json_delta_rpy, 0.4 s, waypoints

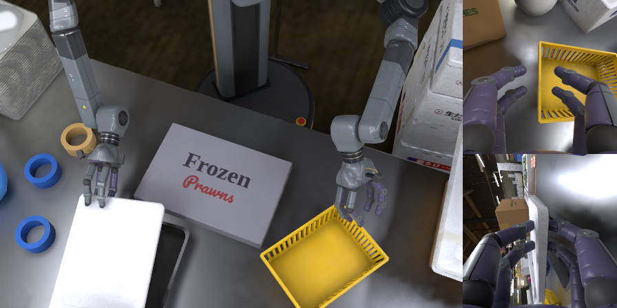R 495 -726 145, 83 -50 -26, -23 13 -96, 15, tips 22 -16 174, 22 18 174, -22 17 173, -22 -17 174. L 840 -22 141, 67 -3 -74, 17 -97 20, 50, tips 22 35 176, 22 -34 176, -22 -34 176, -22 34 176. Camera 1166 -525 1457, -44 15 -88, 39 92 -4

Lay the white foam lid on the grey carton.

{"right": {"position": {"x": -40.1, "y": 56.6, "z": -2.2}, "rotation": {"roll": -0.2, "pitch": -1.4, "yaw": 25.4}, "grip": 0.00, "thumb": {"thumb_x": 0.0, "thumb_y": 22.6, "thumb_z": -11.2}, "index": {"index_x": 0.0, "index_y": -30.3, "index_z": -14.3}, "middle": {"middle_x": 0.0, "middle_y": -29.1, "middle_z": -12.9}, "ring": {"ring_x": 0.0, "ring_y": 32.7, "ring_z": -17.4}}, "left": {"position": {"x": 0.0, "y": -0.1, "z": -0.1}, "thumb": {"thumb_x": 0.0, "thumb_y": 0.1, "thumb_z": 0.0}, "index": {"index_x": 0.0, "index_y": -0.4, "index_z": 0.1}, "middle": {"middle_x": 0.0, "middle_y": -0.1, "middle_z": -0.1}, "ring": {"ring_x": 0.0, "ring_y": -0.2, "ring_z": -0.1}}}
